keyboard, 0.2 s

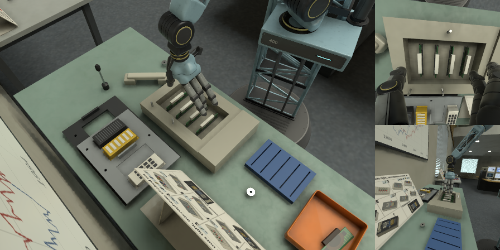R -28 772 651, 7 100 -3, 72 -7 -70, 152, tips 0 -88 177, 30 115 164, 0 90 178, -30 116 164. Base. Camera 899, -2 84 55, 100 3 0

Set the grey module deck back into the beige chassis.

> a1 s1 e1 thumb 0 3 0 index 0 4 -3 middle 0 -1 0 ring 0 5 -4
